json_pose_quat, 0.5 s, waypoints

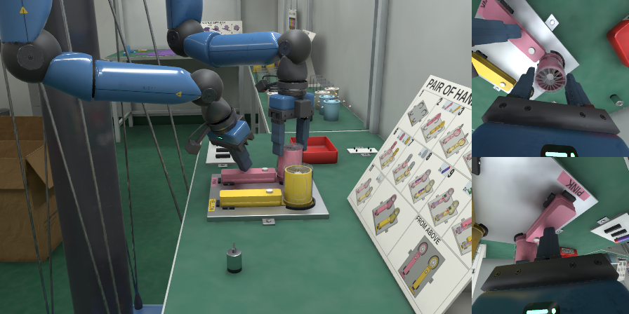R 289 119 854, 11 50 -86, -97 23 0, 0. L 378 172 892, -1 -3 -100, 40 92 -3, 60. Base. Camera 796 -737 1201, -50 81 -31, 85 52 -2
{"right": {"position": [0.289, 0.119, 0.854], "rotation": [0.207, -0.600, 0.755, 0.164], "gripper": 0.000}, "left": {"position": [0.378, 0.172, 0.892], "rotation": [0.002, -0.202, -0.979, 0.016], "gripper": 0.060}, "base": [0.000, 0.000, 0.000]}

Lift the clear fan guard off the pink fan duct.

{"right": {"position": [0.288, 0.117, 0.844], "rotation": [0.200, -0.601, 0.757, 0.161]}, "left": {"position": [0.378, 0.170, 0.936], "rotation": [0.002, -0.202, -0.979, 0.000], "gripper": 0.050}}
